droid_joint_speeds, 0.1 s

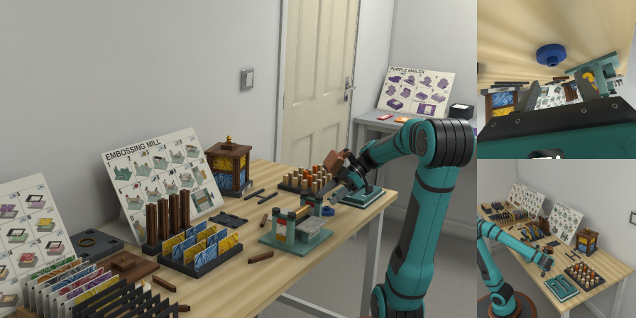R joints 62 -20 135 49 87 -120, 349 -192 61, 55 56 -62, -71 70 0, 68. Base. Camera -57 1508 756, 38 -87 -31, -91 -41 2

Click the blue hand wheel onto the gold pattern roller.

[0.00, 0.00, 0.00, 0.00, 0.00, 0.00, 0.38, 0.000, 0.000, 0.00]
